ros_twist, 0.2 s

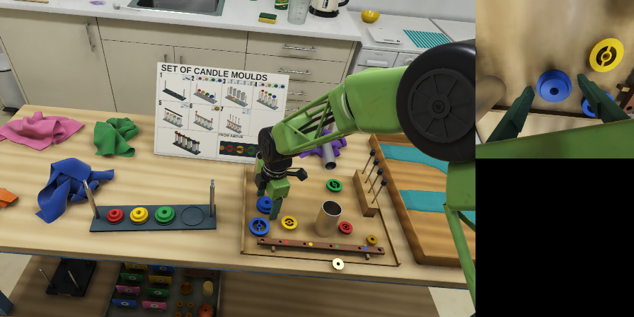R 904 -70 19, 0 1 -100, -99 16 0, 82. Base. Camera 445 346 760, 61 -40 -68, -48 -87 8

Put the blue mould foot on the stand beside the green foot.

twist: {linear: {x: 0.001, y: 0.000, z: 0.000}, angular: {x: -0.01, y: 0.04, z: 0.00}}
gripper: {position: 0.048}
cmd_vel: {linear: {x: 0.000, y: 0.000}, angular: {z: 0.00}}
